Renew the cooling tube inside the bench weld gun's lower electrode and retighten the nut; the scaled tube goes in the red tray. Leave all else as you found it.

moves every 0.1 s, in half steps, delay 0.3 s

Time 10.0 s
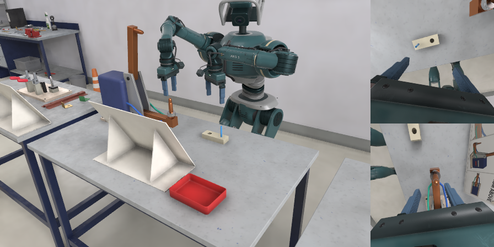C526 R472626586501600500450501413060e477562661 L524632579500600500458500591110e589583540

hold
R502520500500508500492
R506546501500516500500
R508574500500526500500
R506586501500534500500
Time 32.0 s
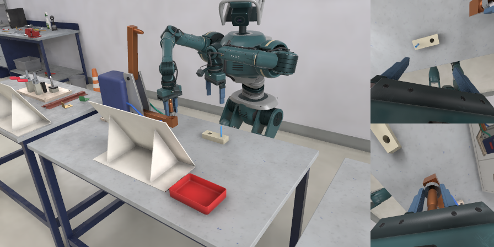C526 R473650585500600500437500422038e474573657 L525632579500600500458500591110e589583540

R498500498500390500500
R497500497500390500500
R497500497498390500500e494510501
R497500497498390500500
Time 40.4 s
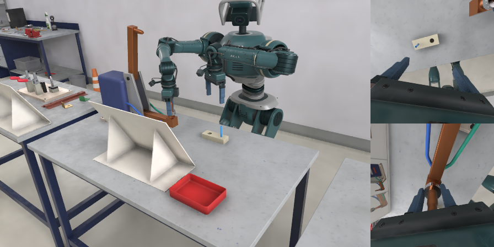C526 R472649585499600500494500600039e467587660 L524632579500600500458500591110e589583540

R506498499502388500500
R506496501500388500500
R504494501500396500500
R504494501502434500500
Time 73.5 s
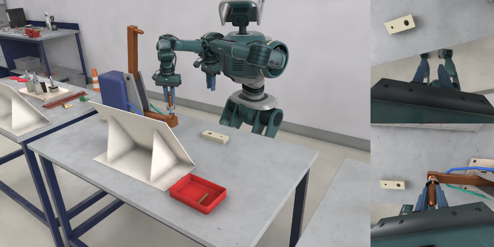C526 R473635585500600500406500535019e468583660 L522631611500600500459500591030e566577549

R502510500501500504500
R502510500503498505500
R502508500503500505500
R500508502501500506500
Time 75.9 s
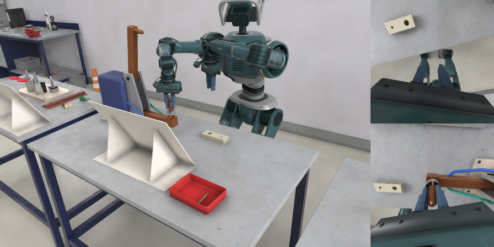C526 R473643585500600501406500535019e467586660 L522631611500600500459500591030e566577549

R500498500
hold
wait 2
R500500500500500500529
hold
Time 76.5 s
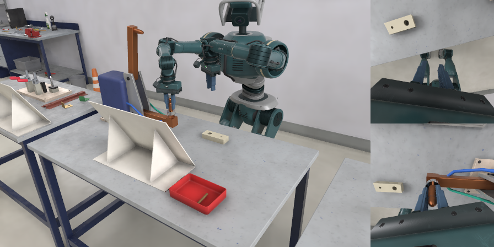C526 R473643585500600501406500535019e467586660 L522631611500600500459500591030e566577549

hold
hold
hold
hold
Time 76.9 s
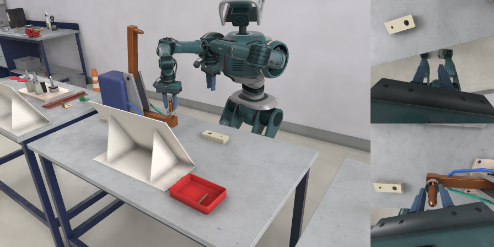C526 R473643585500600501406500535042e467586660 L522631611500600500459500591030e566577549

R500502500500498500500
R500512500500484500500
R500524502500468500500
R498526502500462500500
R498522500500464500500
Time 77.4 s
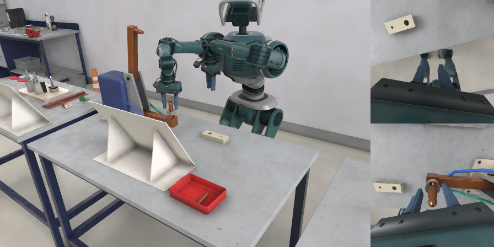C526 R473644585500600501405500531048e467587660 L522631611500600500459500591030e566577549

R500512500500478500500
hold
R500500500
hold
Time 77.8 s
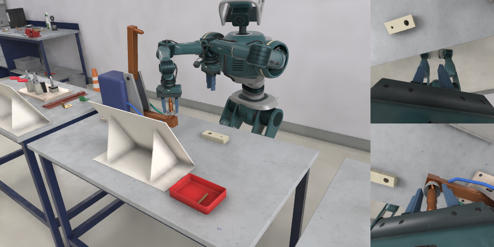C526 R473649585500600501400500507048e467590660 L522631611500600500459500591030e566577549

R500500500500500500460
R500500500500500500460
R500500500500500500460
R500500500500500500490
R500500500500508500490
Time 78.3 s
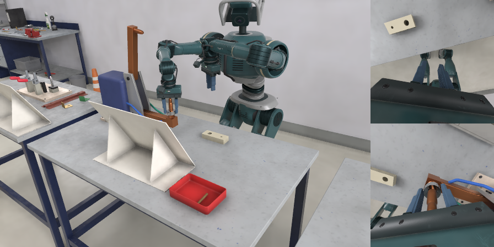C526 R473649585500600501400500507040e467590660 L522631611500600500459500591030e566577549

R500500500500546500490
R500500500498588500500
R500500500498608500500
R500500500500614500500
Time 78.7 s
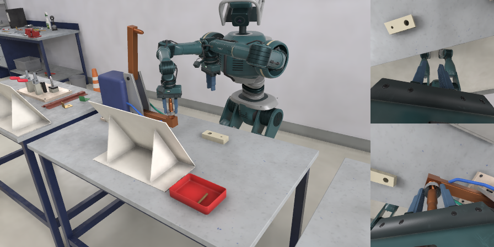C526 R473649585500600501402500521039e467590660 L522631611500600500459500591030e566577549

R502500500500614500500
R502500500500612500500e504486499
R502500498500612500500
R503500497500614500500
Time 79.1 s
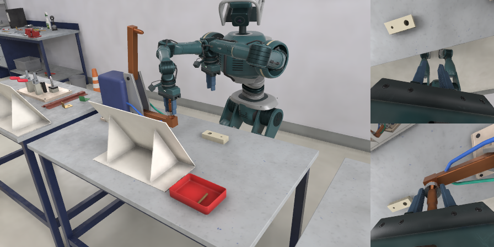C526 R473649585500600500449500586039e467589660 L522631611500600500459500591030e566577549

R503500497498614500500
R503500495498612500500
R503500495498612500500
R503500495498608500500
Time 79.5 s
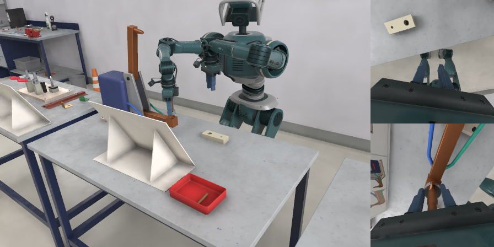C526 R473649585500600501529500596039e467586660 L522631611500600500459500591030e566577549

R503500493498582500500e505486497
R503500493498554500500
R501500494498540500500
R501500494498536500500
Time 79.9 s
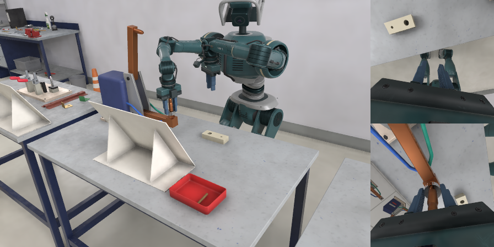C526 R473649586500600501586500551039e468584660 L522631611500600500459500591030e566577549

R500500492498536500500
R500500492498542500500 L500500498
R500502492498568500500
R500502492498596500500
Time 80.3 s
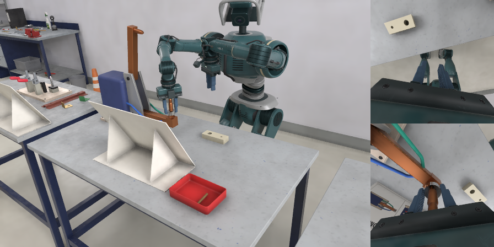C526 R473649586500600501597499524039e468583660 L522631611500600500459500591030e566577549

R500502492498610502500
R498502492498612502500
R498502492498612502500e511480496
R498502492498614502500
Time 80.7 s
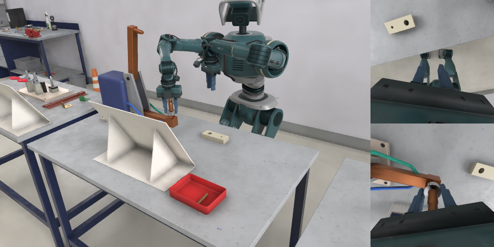C526 R473649586501600501592500461039e469582659 L522631611500600500459500591030e566577549

R496502493498614502500
R497502495500614502500
R497502495500612502500
R497502495500612502500
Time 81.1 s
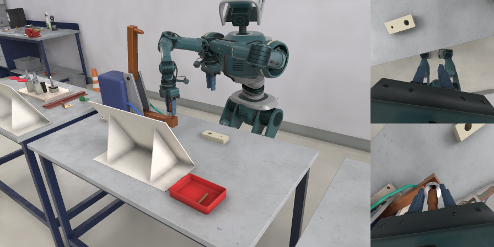C526 R473649586501600500533500406039e471578659 L522631611500600500459500591030e566577549

R497502497500614502500
R497502497500612500500
R497502497500614500500e518480490
R498502498500606500500
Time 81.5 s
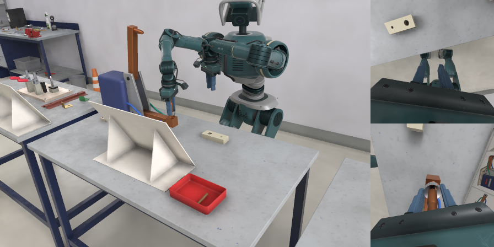C526 R473649585500600500452500412039e473575658 L522631611500600500459500591030e566577549

R498502498500566500500
R498502498500526500500
hold
hold
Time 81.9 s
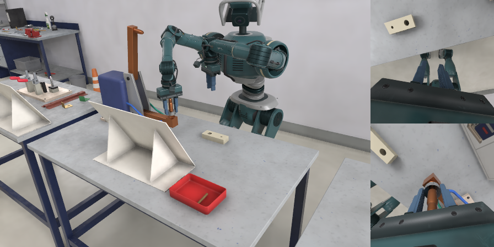C526 R473649585500600500407500463039e475571657 L522631611500600500459500591030e566577549

R498502500500454500514
R498502500500408500507
R500502500502388500500
R500500500500388500500
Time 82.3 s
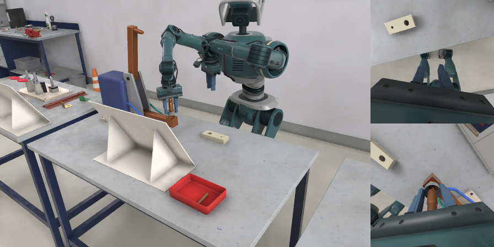C526 R473649585500600500411500454043e475572657 L522631611500600500459500591030e566577549

R500500500500390500500
R500500500500390500500
R500500500500390500500
R500500500500390500500
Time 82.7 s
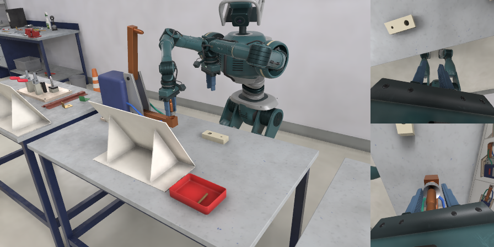C526 R473649585500600500473500404046e472576658 L522631611500600500459500591030e566577549

R500500500500390500500
R500500500500390500500e495508503
R500500500498390500500
R500500500498390500500
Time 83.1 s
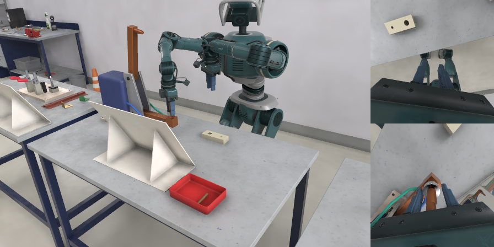C526 R473649585500600501552500415046e470580659 L522631611500600500459500591030e566577549

R500500500500390500500
R500500498500390500500
R500500500500392500500
R500500500500392500500
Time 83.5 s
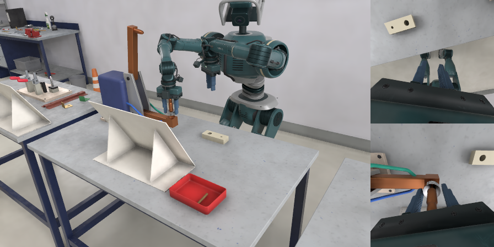C526 R473649585500600500598500480046e469582659 L522631611500600500459500591030e566577549

R500500500500388500500
R500500500500390500500
R500500500500390500500
R500500500500390500500e500502500
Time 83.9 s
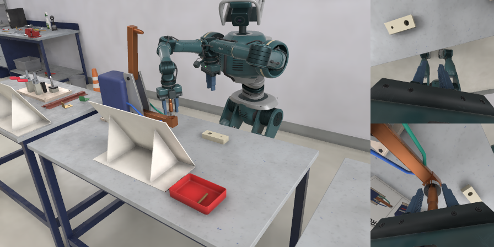C526 R473649585500600500582500557046e468585660 L522631611500600500459500591030e566577549

R500500500500390500500
R500500500500390500500
R500500500500388500500
R500500500500388500500
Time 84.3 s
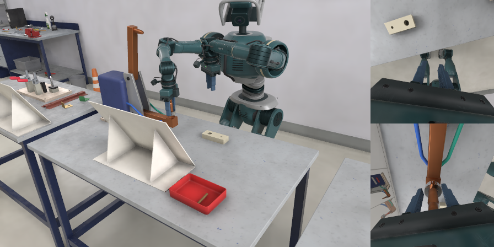C526 R473649585500600500514500599046e467586660 L522631611500600500459500591030e566577549

R500500500500390502500
R500500500500390500500
R500500500500390500500
R498500500500396500500
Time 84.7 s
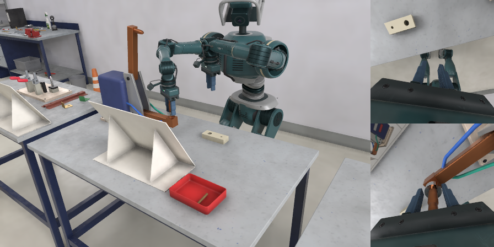C526 R473649585500600500437500578046e467589660 L522631611500600500459500591030e566577549

R500500500500434500500
hold
hold
R500500500500500500500
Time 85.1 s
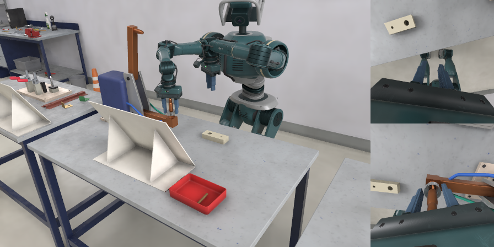C526 R473649585500600500402500520046e466590660 L522631611500600500459500591030e566577549

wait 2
R500500500500546500460
R500500500500592500460e502488500
R500500500500610500460
R502500500500610500490
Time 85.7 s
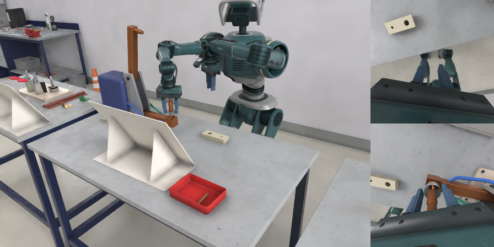C526 R473649585500600500405500530042e466590660 L522631611500600500459500591030e566577549

R502500500500612500490
R502500500500612500490
R504500499500610500500
R503500497500610500500
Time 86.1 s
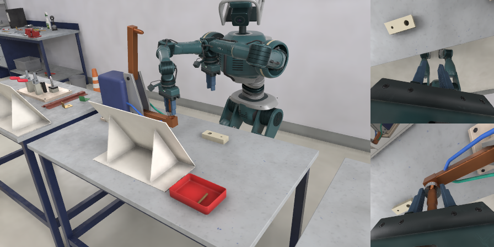C526 R473649585500600500457500590039e467588660 L522631611500600500459500591030e566577549

R503500497500610500500e505488497
R503500495500610500500
R503500495498610500500
R501500496498610500500
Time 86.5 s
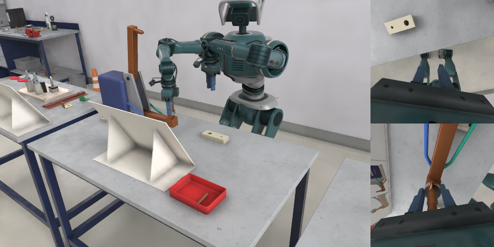C526 R473649586500600501537500593038e467586660 L522631611500600500459500591030e566577549

R501500494498612500500e507482496
R501500494498612500500
R501500494498610500500
R501500494498610500500
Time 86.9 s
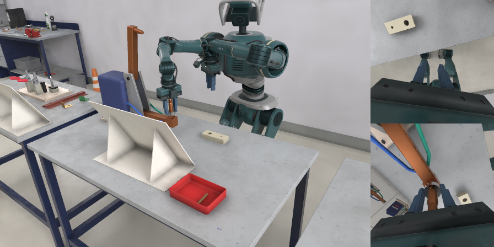C526 R473649586500600501593500537038e468584660 L522631611500600500459500591030e566577549

R499500494498610500500
R499500494498612502500
R499500494498610502500
R499500494498610502500
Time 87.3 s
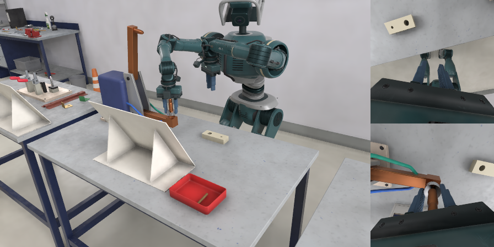C526 R473649586501600501590500457038e469581659 L522631611500600500459500591030e566577549

R497500495500610502500
R497500495500612502500e513482493
R497500495500612502500
R497500495500610502500
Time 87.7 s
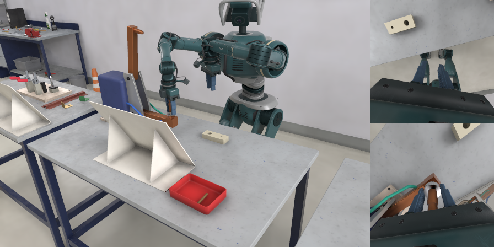C526 R473649585501600500531500405038e470579659 L522631611500600500459500591030e566577549

R497500497500610502500
R497500497500612502500
R497500497500610502500e519478492
R498500498500602500500
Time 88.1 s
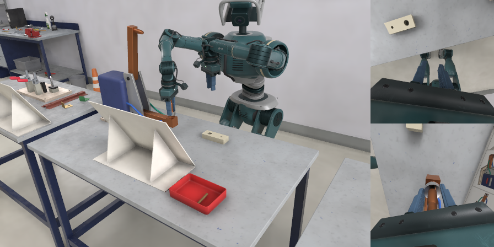C526 R473649585501600500451500413038e472575658 L522631611500600500459500591030e566577549

R498500498500566500500
hold
hold
hold
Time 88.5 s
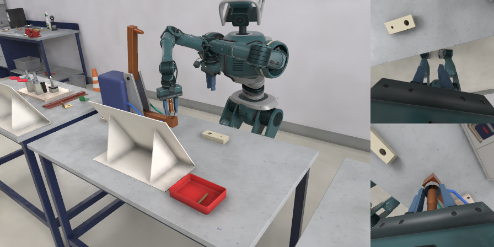C526 R473649585500600500407500463038e475572657 L522631611500600500459500591030e566577549

R500500498500454500515
R500500498500408500508
R500500498500390500500
R498500500500390500500
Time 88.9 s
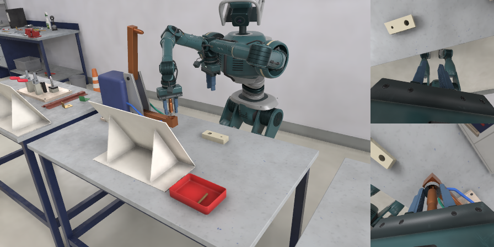C526 R473649585500600500411500454041e475572657 L522631611500600500459500591030e566577549

R500500502500390500500
R500500500500390502500
R500502500500390502500
R500500500500388500500
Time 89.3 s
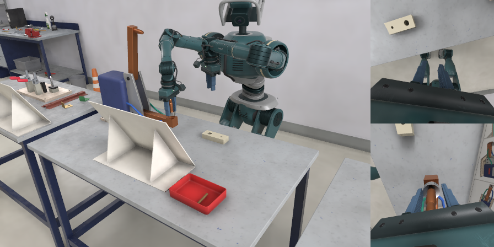C526 R473649585500600500473500404046e472576658 L522631611500600500459500591030e566577549

R500500500500390500500
R500500500500390500500
R500500500500390500500e496508501
R500500500500390500500
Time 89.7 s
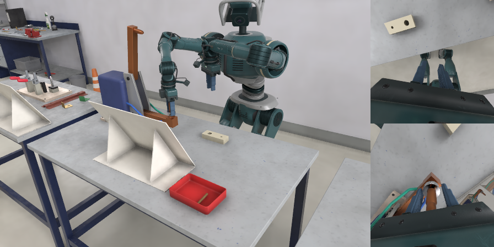C526 R473649585500600500552500414046e470580659 L522631611500600500459500591030e566577549

R500500500500388500500
R500502500500388500500
R500500500500388500500
R500500500500390500500
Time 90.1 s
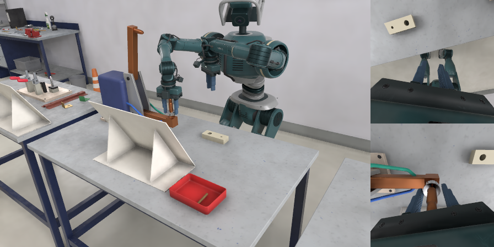C526 R473649585500600500598500479046e469582659 L522631611500600500459500591030e566577549

R500500500500390500500
R500500500500390500500
R500500500500390500500
R500500500500390500500e498506500
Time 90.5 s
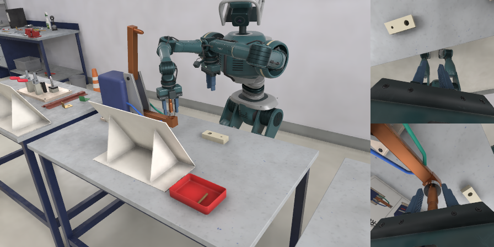C526 R473649585500600500581500558046e468585660 L522631611500600500459500591030e566577549

R500500500500390500500
R500500500500390500500
R500502500500390500500
R500500500500390500500
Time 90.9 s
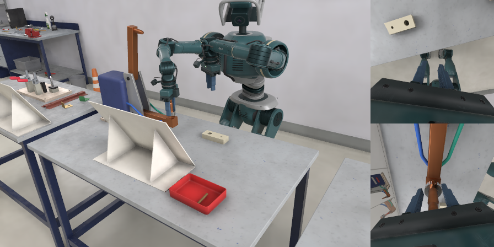C526 R473649585500600500513500599046e467587660 L522631611500600500459500591030e566577549

R500500500500390500500
R500500500500388500500
R500500500500390500500
R500500500500398500500
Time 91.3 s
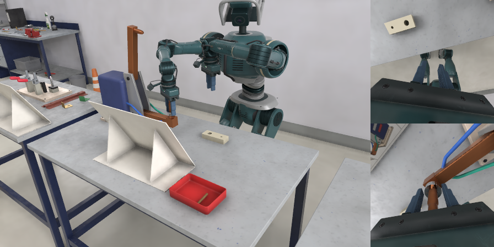C526 R473649585500600500437500577046e466589660 L522631611500600500459500591030e566577549

R498500500500436502500e502496498
R500500500500476502500
R502500500500496500500
hold
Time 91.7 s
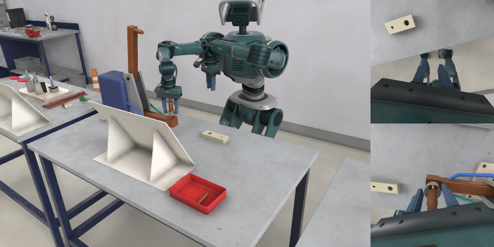C526 R473649585500600500402500520046e466590660 L522631611500600500459500591030e566577549

R498500500500508500460
R498500500500546500460
R500500500500588500460
R500500500500608500500
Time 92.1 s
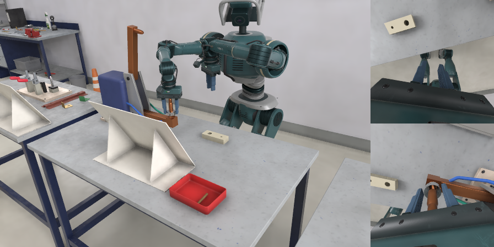C526 R473649585500600500402500520041e466590660 L522631611500600500459500591030e566577549

R502500500500610500500
R502500500500610500500
R502500500500610500500
R503500497500610500500e504486501
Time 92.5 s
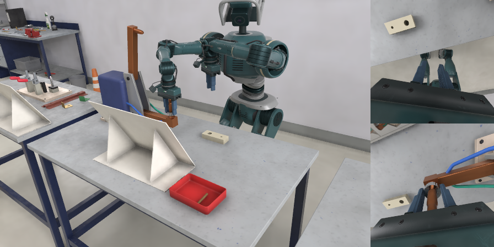C526 R473649585500600500440500580039e467589660 L522631611500600500459500591030e566577549

R503500497500610500500
R503500497500610500500
R503500495500610500500
R503500495498610500500
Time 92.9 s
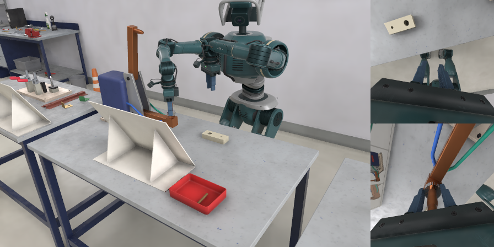C526 R473649585500600500517500599039e467587660 L522631611500600500459500591030e566577549

R503500493498610500500
R503500493498610500500
R503500493498612500500e507482496
R500500492498610500500
